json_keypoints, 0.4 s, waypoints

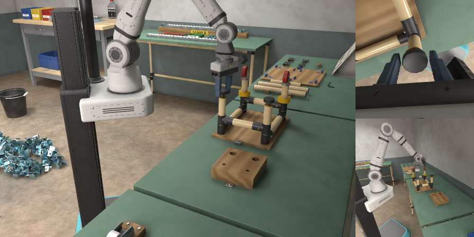R 423 -233 190, -1 1 -100, -84 -54 0, 47. Base. Camera 26 -1390 614, 17 90 -40, 98 -19 -2
{"arm": {"points": [424.3, -234.8, 309.9, 451.1, -215.4, 189.8, 394.7, -251.6, 190.1]}, "base": [0.0, 0.0, 0.000]}

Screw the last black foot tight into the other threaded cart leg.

{"arm": {"points": [424.3, -234.9, 309.5, 448.9, -230.9, 189.3, 397.1, -236.2, 189.8]}, "base": [0.2, 0.0, 0.000]}
